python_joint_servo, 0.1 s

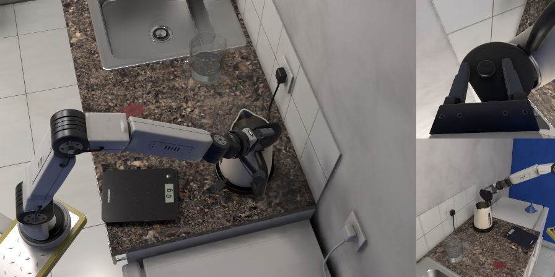R joints 50 19 101 77 20 4, 538 -406 294, 76 -37 -53, -46 28 -84, 46. Camera -251 -624 1591, 47 22 -85, 50 -87 5
arm.servo_j([0.867, 0.326, 1.765, 1.342, 0.355, 0.066])
arm.gripper.move(0.046)

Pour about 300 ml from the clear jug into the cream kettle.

arm.servo_j([0.871, 0.311, 1.776, 1.328, 0.361, 0.079])
